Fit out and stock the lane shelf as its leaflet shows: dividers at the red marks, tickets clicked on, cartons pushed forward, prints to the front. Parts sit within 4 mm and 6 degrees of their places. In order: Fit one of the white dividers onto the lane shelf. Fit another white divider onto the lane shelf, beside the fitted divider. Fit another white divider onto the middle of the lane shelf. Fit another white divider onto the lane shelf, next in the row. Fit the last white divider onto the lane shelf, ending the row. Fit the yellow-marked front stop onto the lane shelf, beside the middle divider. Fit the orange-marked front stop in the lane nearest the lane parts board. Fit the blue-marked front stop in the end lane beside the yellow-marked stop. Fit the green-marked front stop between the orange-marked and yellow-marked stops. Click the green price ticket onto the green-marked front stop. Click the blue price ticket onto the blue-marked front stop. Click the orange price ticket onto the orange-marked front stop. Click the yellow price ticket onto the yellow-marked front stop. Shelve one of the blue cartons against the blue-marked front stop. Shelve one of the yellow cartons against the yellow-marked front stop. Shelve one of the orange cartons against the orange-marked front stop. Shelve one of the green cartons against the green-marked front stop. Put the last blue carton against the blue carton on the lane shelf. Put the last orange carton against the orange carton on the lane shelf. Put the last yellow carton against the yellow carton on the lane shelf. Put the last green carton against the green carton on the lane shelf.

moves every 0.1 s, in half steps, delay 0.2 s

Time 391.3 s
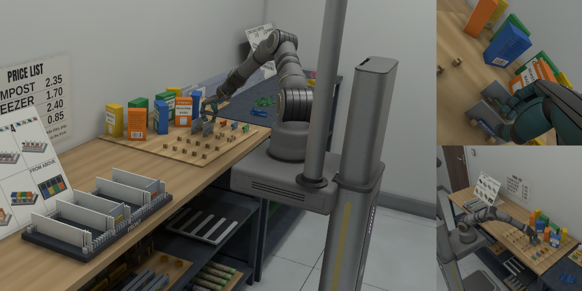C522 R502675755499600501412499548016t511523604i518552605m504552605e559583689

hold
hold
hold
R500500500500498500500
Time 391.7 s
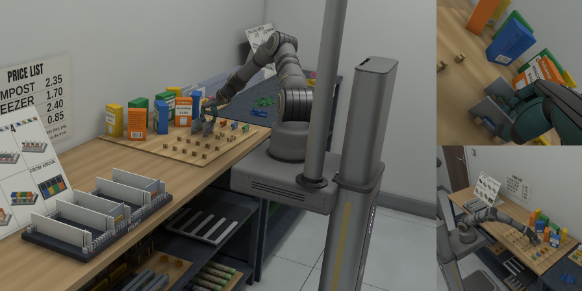C522 R502677755499600501412499548016t511523604i518552605m504552605e559585690

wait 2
Rt501506500i500493500m500494500
Rt501510500i499492499m500492498
hold
Rm500496499
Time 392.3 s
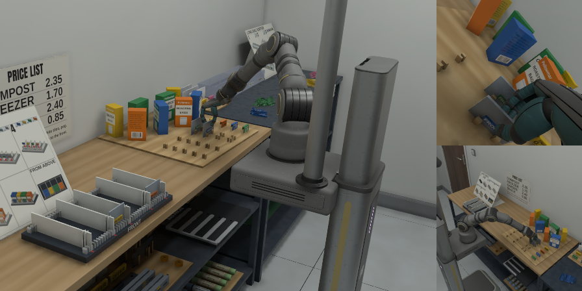C522 R502677755499600501412499547010t511526604i518549605m504549605e560585690

Rt500504500i500498500
Rt500505499i500497500m500497500
Rt501507498i501495499
Rt501508497i500494498m500496498
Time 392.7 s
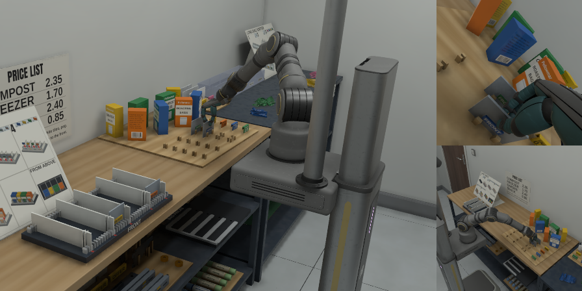C522 R502677755499600501412499547001t512531605i517545605m503545605e560585690

Rt501509496i500494497m501496497
Rt501510496m501495497
hold
hold
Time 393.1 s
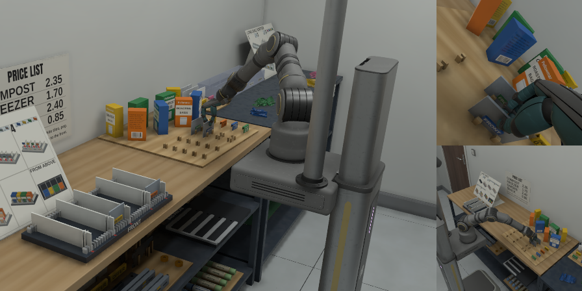C522 R502677755499600501412499547000t512531604i518543604m504544604e560585690

R498480499
R498464499
R498450499
R500450500
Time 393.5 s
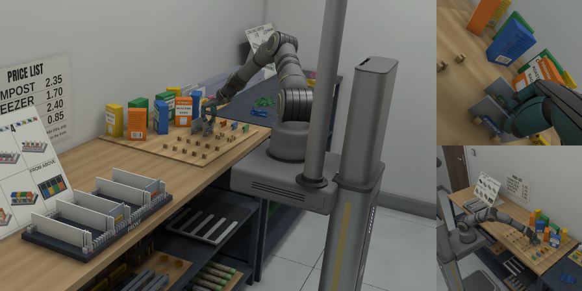C522 R502675755499600501412499547000t512532604i519543604m504544604e559583689

R500460500
hold
hold
hold
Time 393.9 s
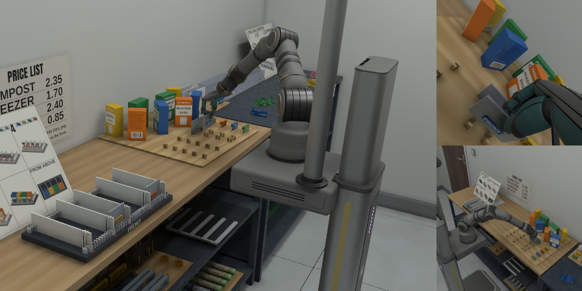C522 R502668755499600501412499547000t512532604i519543604m504544604e559580687

hold
R505484498
R514464493
R528432486
R541404481
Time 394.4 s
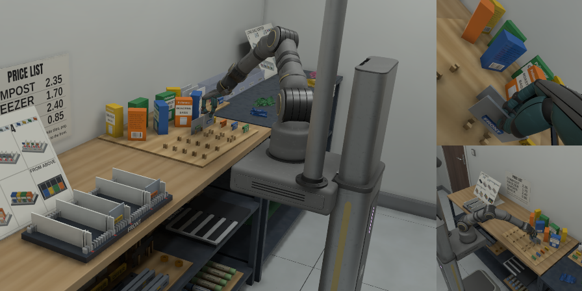C522 R503667755499600501412499547000t512532604i519543604m504544604e560578686

R552378475
R558362471
R564352469
R566348467
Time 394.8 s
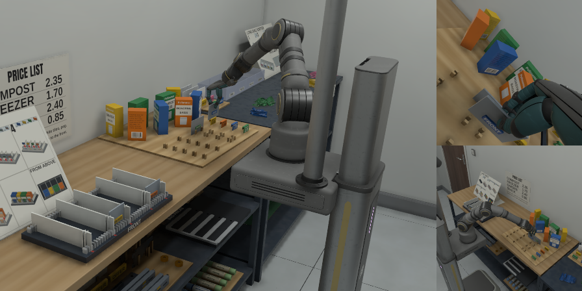C522 R509652752499600501412498547000t512532604i519543604m504544604e564568677

R567346466
R567348466
R562356468
R556368472
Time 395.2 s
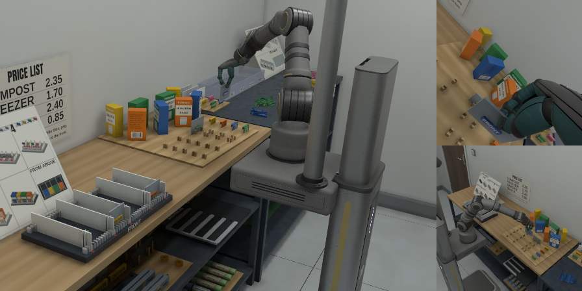C522 R519629747499600502412498547000t512532604i519543604m504544604e567559664

R544394478
R533422484
R519454491
R511476496
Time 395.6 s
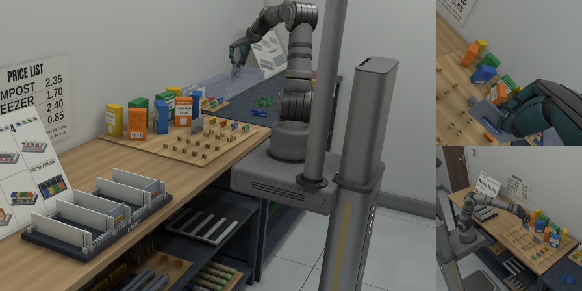C522 R527610743499600502412498547000t512532604i519543604m504544604e568555656

R503490499
hold
hold
hold
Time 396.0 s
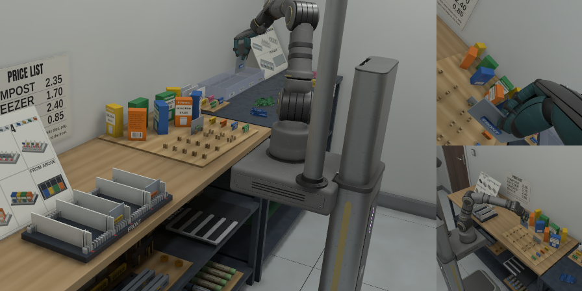C522 R529605742499600501412499547000t512532604i519543604m504544604e568555655

B502504500
B507515500
B513529501
B516538501
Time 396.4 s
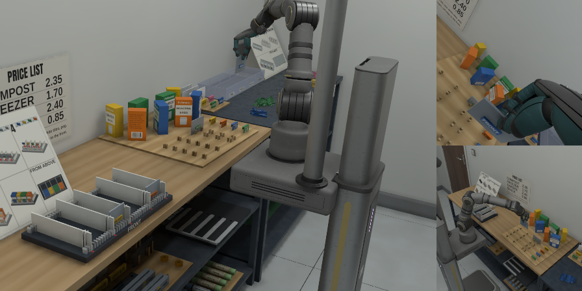C522 R528606741499600501412499547000t512532604i519543604m504544604e566555653

B516537501
B512527501
B505513501
hold
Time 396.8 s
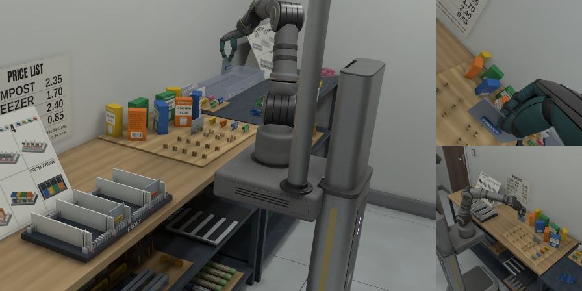C522 R514605729499600501412499547000t512532604i519543604m504544604e554555643

hold
hold
hold
hold
